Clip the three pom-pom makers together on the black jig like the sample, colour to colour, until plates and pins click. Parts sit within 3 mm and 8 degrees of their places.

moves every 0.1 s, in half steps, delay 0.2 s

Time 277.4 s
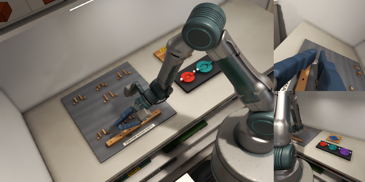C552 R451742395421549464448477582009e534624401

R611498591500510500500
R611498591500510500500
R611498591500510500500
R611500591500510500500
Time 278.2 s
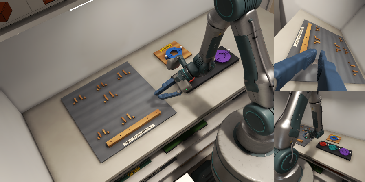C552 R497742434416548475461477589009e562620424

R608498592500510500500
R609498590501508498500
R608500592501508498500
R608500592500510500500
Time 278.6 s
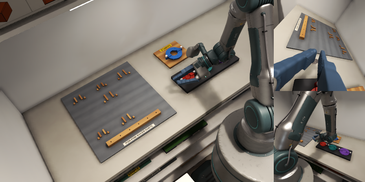C552 R520742453414548481467477592009e579621433

R608500592500510500500
R608498592502510499500
R605498589502510499500
R593500579500510500500
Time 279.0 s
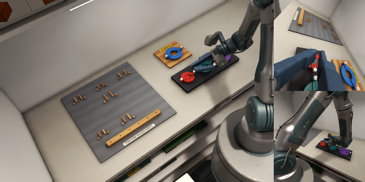C552 R543742472413548487473478594009e594625439

R578504567500508500500
R554512545
R530518525
R512520510500502500500
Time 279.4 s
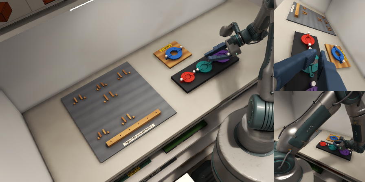C552 R561743488413548492479477595009e606630444

R504516501
R501508498
R499502498
hold
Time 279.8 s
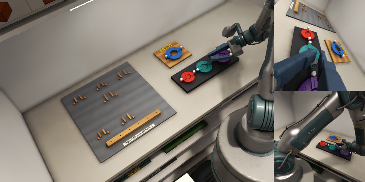C552 R564747490413548492480478595009e609635447

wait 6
R497498495
hold
hold
hold
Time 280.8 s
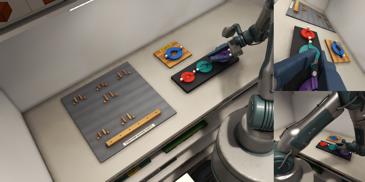C552 R564747490413548493480478595009e609635447

R502500501
R503502503
R503504505
R501504502
R500502500
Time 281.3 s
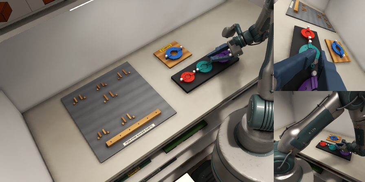C552 R564748491413548493480478595009e609635448

R499502498
R499502498
R499504498
R501504498
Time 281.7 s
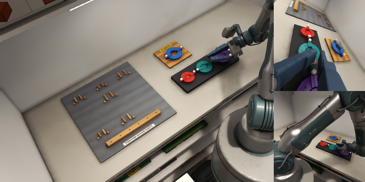C552 R564749491413548493480478595009e609636449

hold
hold
R499500496
hold
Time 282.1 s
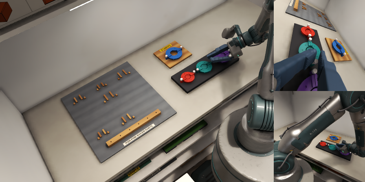C552 R564750492413548493480478595010e609637449

hold
R499500498
R498502499
R498504499
R499506498
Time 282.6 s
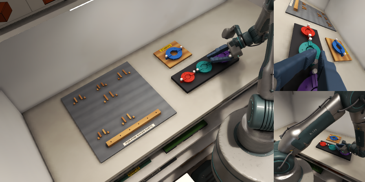C552 R564750491413548493480477595009e610637449

R499508498
R499508498
R499508498
hold
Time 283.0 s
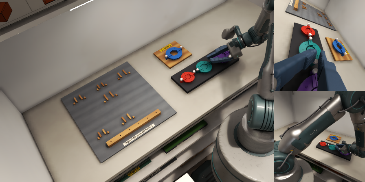C552 R564751492413548493480478595009e610638450

R501504498
hold
hold
hold
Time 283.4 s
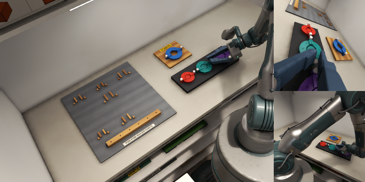C552 R564752491413548493480478595009e610639451

R499506498
R499508498
R499510498
R499510498
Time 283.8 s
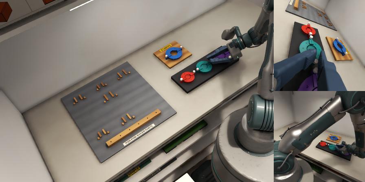C552 R564753492413548493480478595009e610639451

R499510498
R499512498501500498500
R499514498
R499512498
R499510498
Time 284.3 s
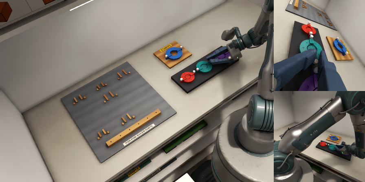C552 R564753491413548493480477595009e610640451

R499506498
R501502498
R501500498
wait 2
R501500498502500501507
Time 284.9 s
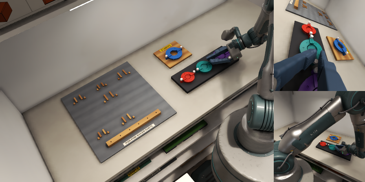C552 R564753491413548493479478595009e610639451

hold
hold
hold
R499492498
R499484498
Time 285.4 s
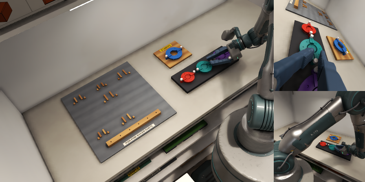C552 R564754492413548493479477595016e610640451

R498472499
R499458498
R504446495
R510436486
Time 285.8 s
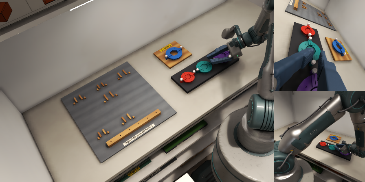C552 R564750492413548493479477595016e610638450

R524432476
R539428459
R553430447500500500521
R557434440
